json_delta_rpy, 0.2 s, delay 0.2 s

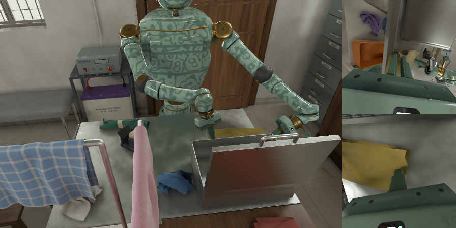R 505 149 18, 14 24 -96, 34 -92 -18, 0. L 553 398 27, 22 -79 -57, 0 -58 81, 10. Base. Camera 1332 -43 769, -81 0 -59, 2 100 -3

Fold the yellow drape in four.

{"right": {"position": {"x": 0.1, "y": -0.5, "z": 7.0}, "grip": 0.03}, "left": {"position": {"x": -0.7, "y": 7.1, "z": 0.6}, "grip": 0.11}}
